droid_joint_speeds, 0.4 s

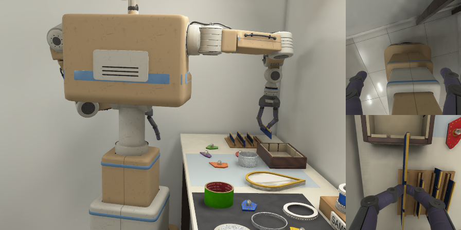R joints 89 63 -106 75 -74 7 -1, 369 -511 94, -3 6 -100, -22 97 6, 0, tips 0 -5 145, 0 8 146. L joints 18 -4 -58 99 32 -115 118, 280 38 37, 0 0 -100, 0 -100 0, 126, tips 0 75 146, 0 -74 147. Torso joints 557. Base. Camera -1252 -414 463, 96 20 -20, 20 -98 2

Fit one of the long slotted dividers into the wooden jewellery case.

[-0.04, 0.76, 0.05, 0.64, -0.06, -0.17, -0.17, 1.00, 0.000, 0.000, 0.000, 0.000, 0.000, 0.000, 0.00, 0.00, 0.01, 0.00, 0.00, 0.00, -0.01, 0.00, 0.000, 0.000, 0.000, 0.000, 0.000, 0.000, 0.000, 0.000, 0.000, 0.000]
